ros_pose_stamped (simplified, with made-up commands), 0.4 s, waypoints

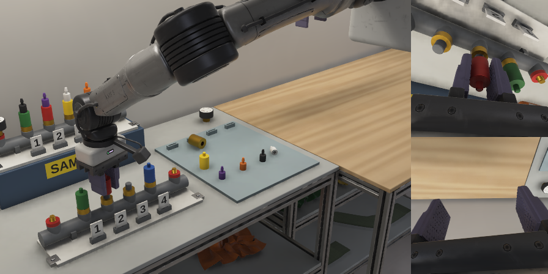R 380 -202 1057, 0 0 -100, 0 100 0, 94. L 378 594 857, 0 0 -100, -6 100 0, 24. Base. Camera -408 1152 1428, 60 -67 -44, -75 -66 -1
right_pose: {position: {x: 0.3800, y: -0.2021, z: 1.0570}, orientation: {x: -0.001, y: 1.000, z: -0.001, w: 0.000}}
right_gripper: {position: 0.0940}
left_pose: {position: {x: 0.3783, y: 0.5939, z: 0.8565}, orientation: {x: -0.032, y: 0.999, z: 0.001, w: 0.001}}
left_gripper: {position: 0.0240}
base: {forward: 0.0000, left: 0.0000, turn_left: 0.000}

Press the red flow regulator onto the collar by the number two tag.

right_pose: {position: {x: 0.3799, y: -0.2023, z: 1.0573}, orientation: {x: -0.001, y: 1.000, z: 0.000, w: 0.000}}
left_pose: {position: {x: 0.3781, y: 0.5936, z: 0.8467}, orientation: {x: -0.126, y: 0.992, z: 0.001, w: 0.001}}
left_gripper: {position: 0.0010}
base: {forward: 0.0000, left: -0.0001, turn_left: 0.000}
